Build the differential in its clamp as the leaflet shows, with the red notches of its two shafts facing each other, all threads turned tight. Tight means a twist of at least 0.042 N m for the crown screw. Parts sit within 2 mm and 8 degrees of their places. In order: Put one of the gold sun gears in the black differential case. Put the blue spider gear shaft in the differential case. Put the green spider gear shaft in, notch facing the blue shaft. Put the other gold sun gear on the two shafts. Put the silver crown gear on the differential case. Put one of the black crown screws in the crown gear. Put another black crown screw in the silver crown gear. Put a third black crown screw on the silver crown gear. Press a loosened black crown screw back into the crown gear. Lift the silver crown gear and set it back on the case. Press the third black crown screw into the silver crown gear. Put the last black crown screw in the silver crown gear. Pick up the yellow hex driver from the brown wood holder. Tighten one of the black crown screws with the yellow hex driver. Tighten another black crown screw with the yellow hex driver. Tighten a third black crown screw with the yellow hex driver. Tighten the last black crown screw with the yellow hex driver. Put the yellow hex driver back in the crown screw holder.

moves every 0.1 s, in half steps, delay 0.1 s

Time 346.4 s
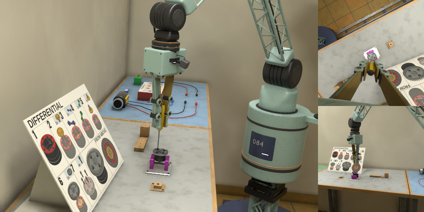C516 R507600568500600500435500424021e577454641

R500500500500420500500
R500500500500420500500
R500500502500426500500
R500504500500456500500
R500508500500486500500
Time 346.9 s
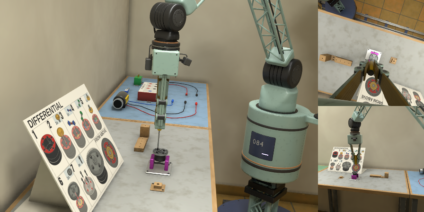C516 R507601569500600500505500400021e577454641

R500506500500498500500
hold
hold
R500502500500534500500
R500502500500568500500
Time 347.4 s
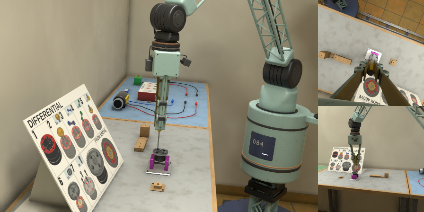C516 R507601569500600500508500400021e577454641

R500502500500580500500
R500502500500580500500
R500502500500580500500
R500502500500580500500
R500502500500580500500
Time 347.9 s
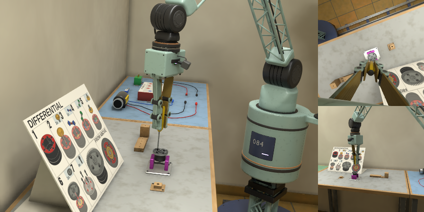C516 R507601569500600500438500422021e577454641

R500502500500580500500
R500502500500580500500
R500502500500578500500
R500502500500578500500
R498502500500580500500
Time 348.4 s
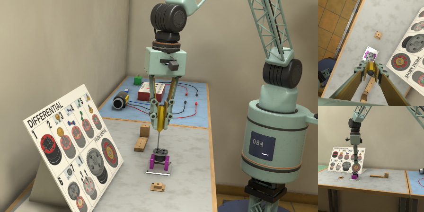C516 R507601568499600500401499486021e577454641

R498502500500580498500
R498502500500580500500
R500502500500580500500
R500502500500578500500
R500502500500578500500
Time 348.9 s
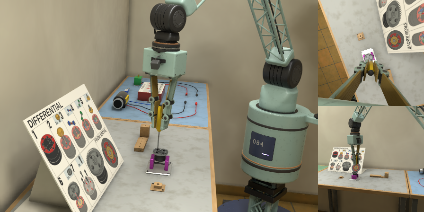C516 R507601568500600500419500559021e577454641

R500502500502580500500
R500502500502580500500
R498502500500580500500
R498502500500578500500
R498502500500578500500
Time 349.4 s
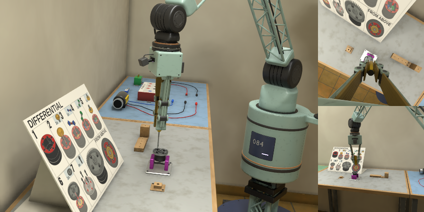C516 R507601568500600500475500597021e577454640

R500502500500580500500
R500502502500580502500
R500502500500580500500
R498502500500578498500
R498502500500578500500
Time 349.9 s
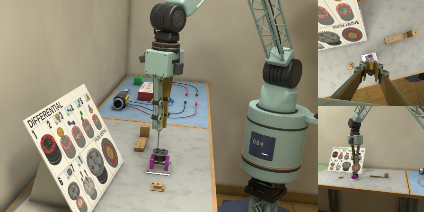C516 R507601568500600500555500583021e577454640

R500502500500580500500
R500502500500580500500
R500502500500580500500
R500502500500578500500
R500502500500578500500
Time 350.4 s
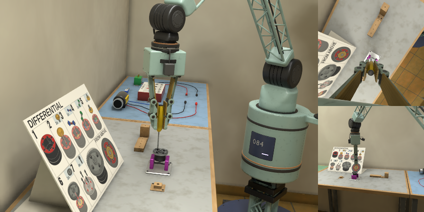C516 R507601568500600500596500529021e576455640

R500502500500580500500
R500502500500580500500
R500500500500574500500
R500496500500546500500
R500492500500510500500
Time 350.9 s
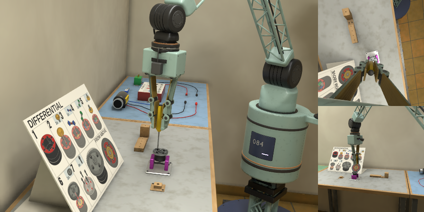C516 R507601568500600500590500457021e577455640

R500492500500468500500
R500496500500434500500
R500500500500422500500
R500500500500422500500
R498500500500422500500
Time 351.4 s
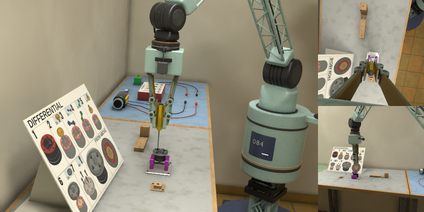C516 R507600568500600500600500497021e577454641

R500500500500420500500
R500500498500420500500
R500500498500422500500
R500500500500422500500
R500498500500420500500
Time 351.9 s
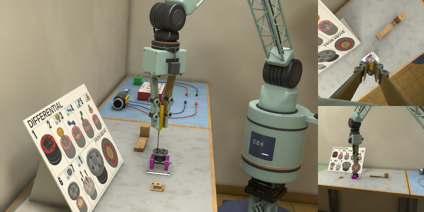C516 R507601568500600500580500561021e577454640

R500498500500420500500
R500500500500422500500
R502500500500422500500
R502500500500420500500
R500500500500420500500
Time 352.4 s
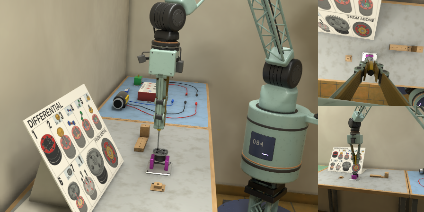C516 R507600568500600500508500600021e577454641

R500500500500422500500
R500500500500422500500
R500500500500420500500
R500500500500420500500
R500500500500420500500
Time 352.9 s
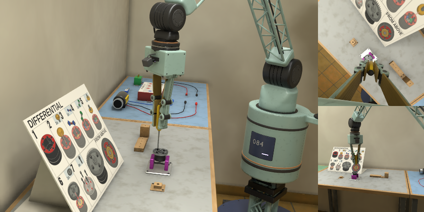C516 R507601568500600500443500582021e577454641

R500500500500422502500
R500500500500422502500
R500498502500420500500
R500498502500420500500
R500500500500422500500
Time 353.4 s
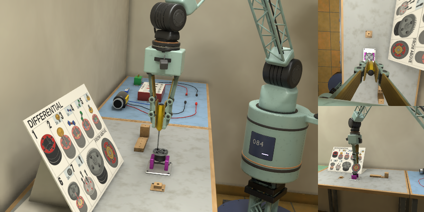C516 R507600568500600500401500512021e577454641

R500500500500422500500
R500500500500420500500
R500498500500420500500
R500500500500422500500
R500500500500422500500
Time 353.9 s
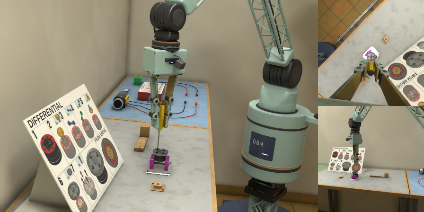C516 R507600568500600500420500440021e577454641

R500500500500420500500
R500500500500420500500
R500500500500422500500
R500500500500422500500
R500500502500426500500
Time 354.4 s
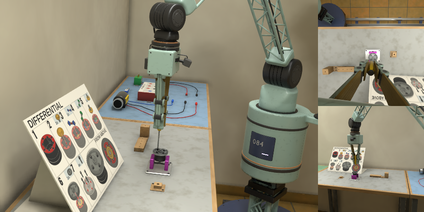C516 R507601568500600500483500401021e577454641

R500504500500454500500
R500508500
R500506500500498500500
hold
hold
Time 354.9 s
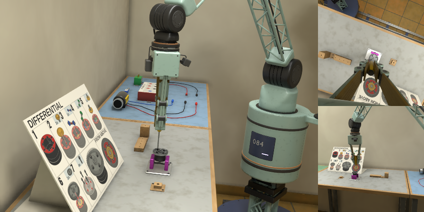C516 R507601569500600500511500401021e576454640

R500502500500534500500
R500502500500568500500
R500502500500580500500
R500502500500580500500
R500502500500578500500
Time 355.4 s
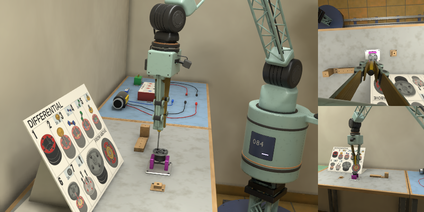C516 R507602569500600500464500407021e577454641

R500502500500578500500
R500502500502580500500
R500502500502580500500
R500502500500578500500
R500502500500578500500
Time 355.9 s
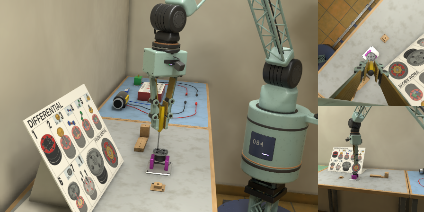C516 R507602568500600500413500451021e577454640

R500502500500580500500
R500502500500580500500
R500502500500580500500
R498502500500580500500
R498502500500578500500
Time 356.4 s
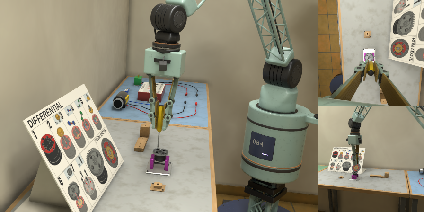C516 R507602568500600500405500532021e577454640

R500502500500578500500
R500502500500580500500
R498502500500580500500
R498502500500578500500
R498502500500578500500
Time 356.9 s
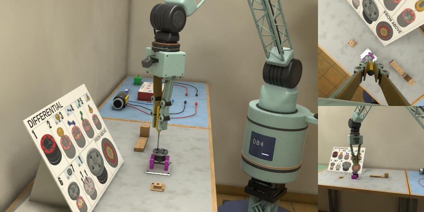C516 R507602568500600500454500589021e577454640

R500502500500580500500
R500502500500580500500
R500502500500578500500
R498502500500578500500
R500502500500580500500
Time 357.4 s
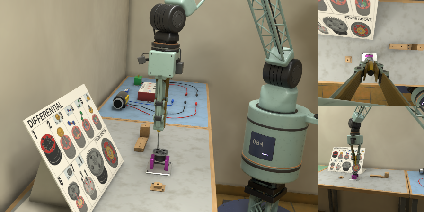C516 R507602568500600500527500596021e577455640

R500502500500580500500
R500502500500578500500
R498502500500578500500
R498502500500580500500
R500502500500580500500
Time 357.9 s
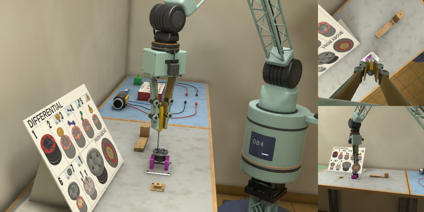C516 R507602568500600500586500551021e576455640

R500502500500580500500
R500502502500580500500
R500502502500578500500
R500502500500578500500
R500500500502574500500
